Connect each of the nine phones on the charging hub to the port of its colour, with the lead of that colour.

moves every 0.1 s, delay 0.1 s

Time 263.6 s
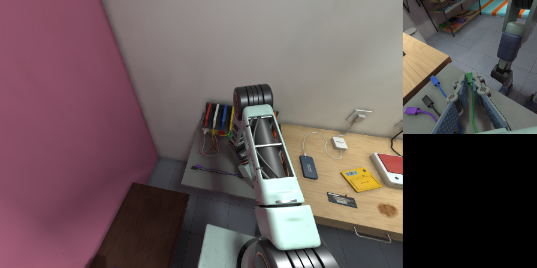C550 R580694321549557434420500440011e535571339

R492481512495495499500e475497496
R491481512491492498500e473505497
R490483512487489497500e477513499
R490483512486487496500
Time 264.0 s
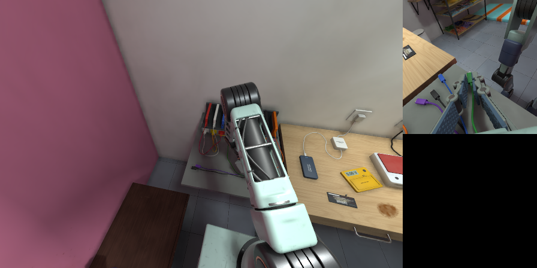C550 R577686326556550434426495433011e524572337

R491484512486487496500
R491485512487487497500
R491486514487488497500
R491486515486488497500
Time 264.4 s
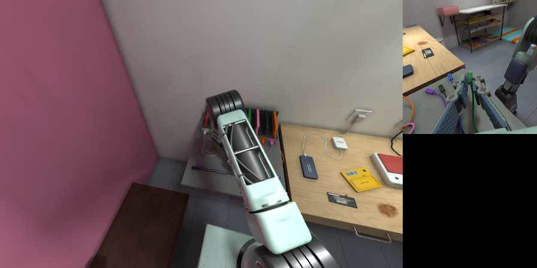C550 R573680331569535437438485423011e517576336

R491488515486487497500
R491490516487487496500
R492492518487488496500
R493493519487488497500
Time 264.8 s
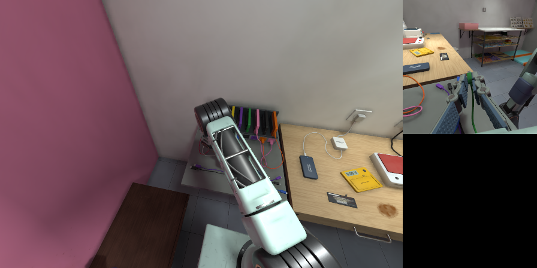C550 R569674338582520446452471417011e509582335

R493494519487487497500
R492496519487487497500
R493497519487488497500
R494496519487488497500
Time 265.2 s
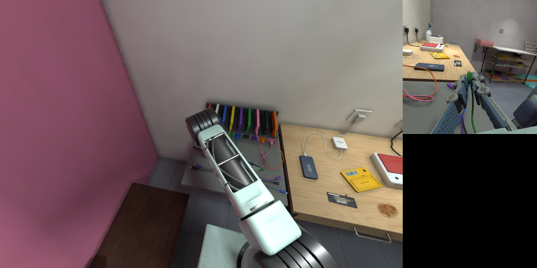C550 R565672347591506460466456417011e503590333

R494496519487487497500
R494496519487487497500
R494496519487487497500
R495496519487487497500
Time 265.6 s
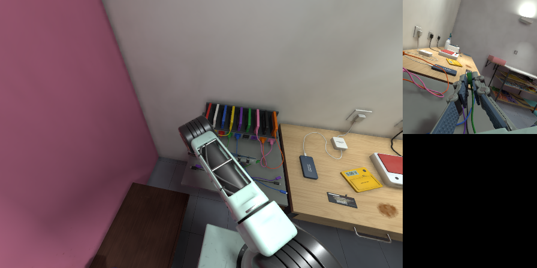C550 R563670355597495478479441422011e498595330

R495497519487487497500e493503496
R496497519487488497500
R497497519487488497500
R497497519487487497500
